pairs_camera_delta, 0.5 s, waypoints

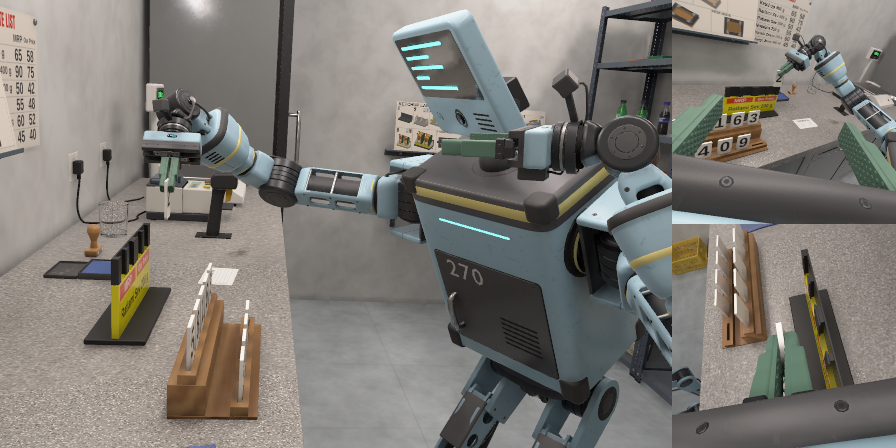R -325 -76 1172, 5 81 -59, -99 -3 -13, 4. L 182 -113 855, -87 -10 49, 50 -20 84, 110. Base. Camera 439, 7 -97 -21

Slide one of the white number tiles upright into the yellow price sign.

R: position x=-53 y=+7 z=+18 rotation rx=-0.1 ry=+0.3 rz=+0.6 grip=-4 | L: position x=-1 y=+0 z=+0 rotation rx=+0.1 ry=+0.0 rz=+0.0 | base forward=+0 left=+0 turn_left=+0.0
